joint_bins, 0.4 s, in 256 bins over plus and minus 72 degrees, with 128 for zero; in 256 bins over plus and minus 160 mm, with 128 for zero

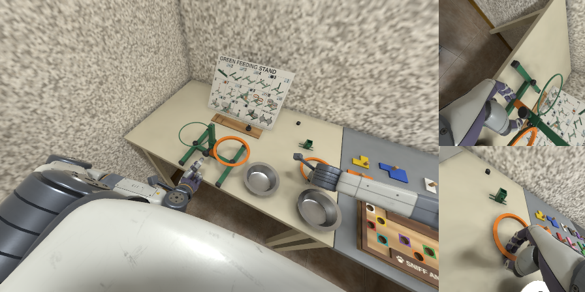R joints 74 43 -111 106 29 -72 112, 533 -220 867, 0 0 -100, 89 -45 0, 18, tips 15 29 124, 24 62 125, 6 62 125, -10 41 66, -21 39 60. L joints 11 58 -79 137 -36 -87 -111, 370 237 944, 100 -9 0, -4 -42 91, 46, tips 15 -17 125, 24 -77 126, 7 -77 125, -9 -40 66, -22 -39 60. Torso joints 792. Base. Head 24 54. Camera 117 30 1494, 54 24 -81, 41 -91 0

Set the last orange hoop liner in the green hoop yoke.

128 128 128 128 128 128 128 13 128 132 128 127 123 128 128 123 128 128 128 128 128 128 128 128 128 128 128 128 128 128 121 128 128 128 128 128 128 128 128 128 128 128 128 128 128 128 128 128 128 128 128 128
